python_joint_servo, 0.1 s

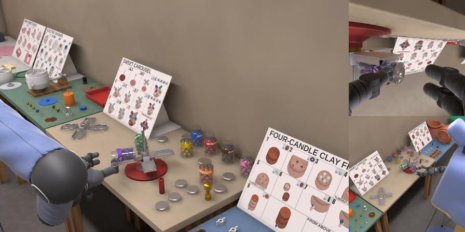R joints 52 70 -123 125 54 2 -44, 561 -233 82, 78 62 -6, -62 78 1, 53, tips 0 -39 177, 15 37 179, -15 37 178. Torso joints 750. Base. Camera -6 -1582 899, 50 76 -41, 82 -57 -5
arm.servo_j([0.912, 1.228, -2.155, 2.184, 0.951, 0.032, -0.774])
arm.gripper.move(0.053)
arm.move_thumb(0.000, -0.039, 0.177)
arm.move_index(0.015, 0.037, 0.179)
arm.move_middle(-0.015, 0.037, 0.178)
torso.move(0.750)
base.move(0.000, 0.000, 0.000)

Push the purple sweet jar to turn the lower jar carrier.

arm.servo_j([0.907, 1.161, -2.138, 2.193, 0.961, -0.033, -0.807])
arm.move_thumb(0.000, -0.038, 0.177)
arm.move_index(0.015, 0.037, 0.178)
